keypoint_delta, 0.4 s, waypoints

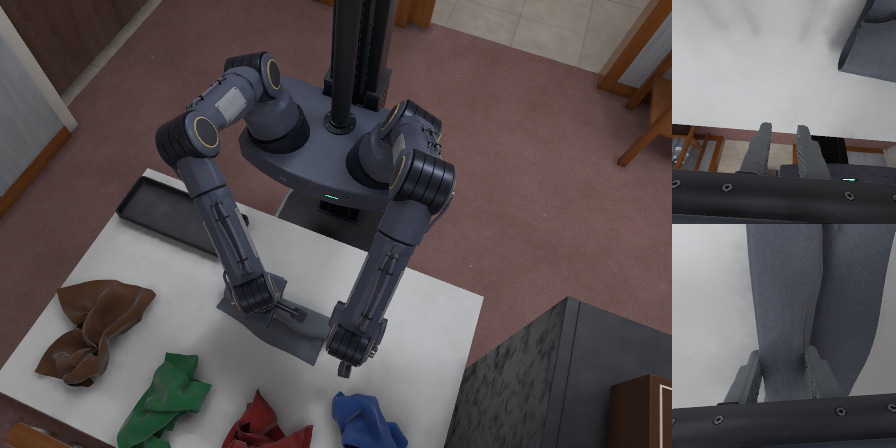R -97 1104 369, 9 97 22, -34 24 -91, 41. L 110 1039 335, 21 82 53, -93 0 36, 24. Base. Camera 1940, 4 88 47, 100 -5 0

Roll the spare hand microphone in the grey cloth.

R491508480517478526522492552 L500500500 B500500500
